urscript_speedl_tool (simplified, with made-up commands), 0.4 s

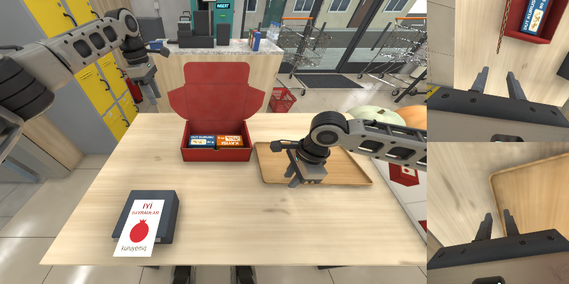R 246 405 235, 0 100 0, 2 0 100, 26. L -211 253 480, 13 99 0, 0 0 -100, 40. Base. Head 0 45. Camera 438, 0 71 71, 100 0 0

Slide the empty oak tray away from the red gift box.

right: speedl(in_tool([0.000, 0.001, 0.026, 0.01, 0.00, -0.02]), a=5)
right: rq_move(255)
left: speedl(in_tool([0.000, 0.000, 0.000, 0.00, 0.00, 0.00]), a=5)
left: rq_move(162)
set_base([0.000, 0.000, 0.000])
set_head([0.00, 0.00])
